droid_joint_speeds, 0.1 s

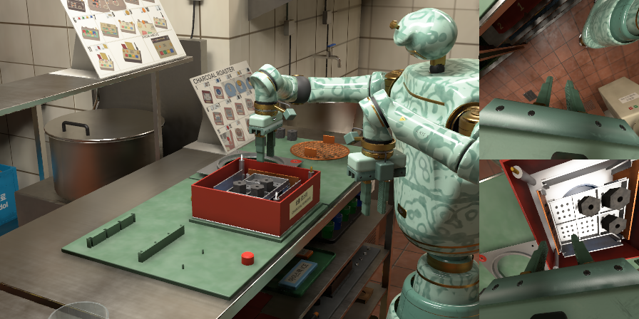R joints 94 30 -71 96 137 -136 -25, 512 -133 1008, 1 0 -100, 63 78 1, 47. L joints 97 78 -68 128 152 -134 19, 368 343 1038, 0 0 -100, -99 -13 0, 25. Torso joints 277. Base. Camera 818 1520 1567, -13 -94 -32, -99 14 -1

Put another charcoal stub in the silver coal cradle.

[-0.20, 0.73, 0.18, 0.35, 0.06, -0.05, -0.23, 0.58, 0.00, 0.00, 0.00, 0.00, 0.00, 0.00, 0.00, 0.77, 0.001, 0.000, 0.000, 0.00]
